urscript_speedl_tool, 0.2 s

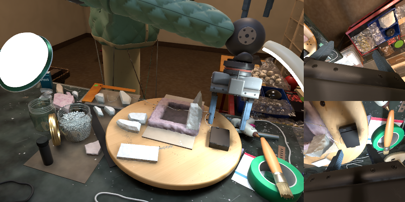R 200 319 446, -10 94 -31, 96 0 -29, 66. L 396 120 867, 0 100 0, 88 0 47, 110. Camera 1189, 2 51 86, 100 -3 0

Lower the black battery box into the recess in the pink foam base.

speedl(in_tool([0.002, -0.009, 0.043, 0.00, 0.00, 0.00]), a=5) # right
rq_move(102) # right
speedl(in_tool([0.000, 0.000, 0.000, 0.00, 0.00, 0.00]), a=5) # left
rq_move(0) # left
